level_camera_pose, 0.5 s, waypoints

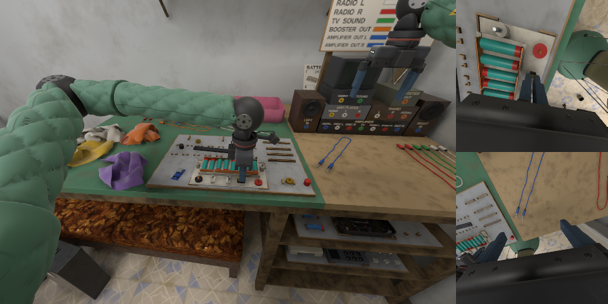R 436 145 500, 0 100 0, 98 0 -21, 110. L 45 372 394, 0 100 0, -8 0 -100, 5. Base. Camera 1232, 0 57 82, 100 0 0
R609536375500600500598500479110 L511593349500600500492500400005 B500500500

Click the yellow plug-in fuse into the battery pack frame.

L511593348500600500491500400020
